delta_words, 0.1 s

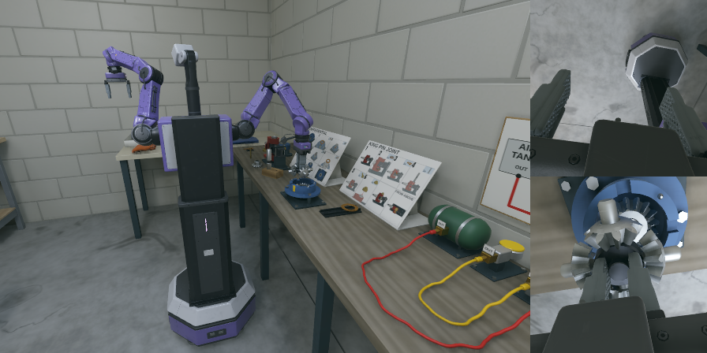R 170 388 1220, 0 100 1, 29 1 -96, 21. L -824 72 1565, 0 100 0, 96 0 27, 94. Base. Camera 556, 0 34 94, 100 1 0

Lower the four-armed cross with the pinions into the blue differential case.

R right 9 down 18 near 13 tipaway 0 close 21 L left 1 B500500500
